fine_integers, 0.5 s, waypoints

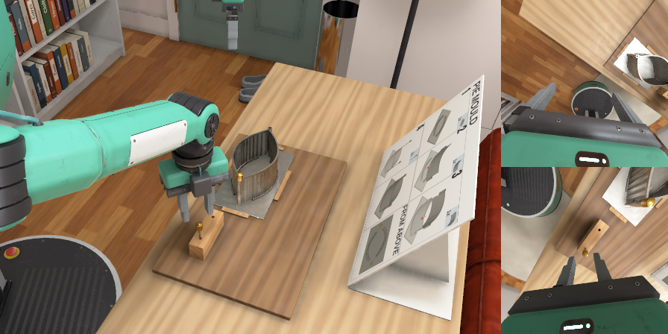R 544 -216 927, 1 -3 -100, 93 36 0, 36. L 620 231 1049, 0 0 -100, 0 -100 0, 110. Camera 586 -865 1637, 6 73 -68, 100 -6 3
54416,-21603,92679,17615,25694,-234,3564,62028,23053,104936,31411,33,36,11000

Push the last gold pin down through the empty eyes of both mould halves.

54560,-21779,89455,17692,25819,-138,2912,62039,23045,104933,31418,32,40,11000
